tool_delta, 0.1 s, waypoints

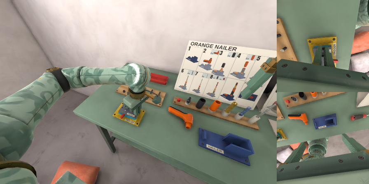R 321 171 155, 0 100 -1, 92 -1 -40, 110. L -5 403 288, 0 100 0, -68 0 -73, 8. Base. Head 24 43. Camera 450, 0 69 73, 100 0 0

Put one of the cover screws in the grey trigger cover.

R500500501501501500500 L499502500500500530498 B499500500 E498499
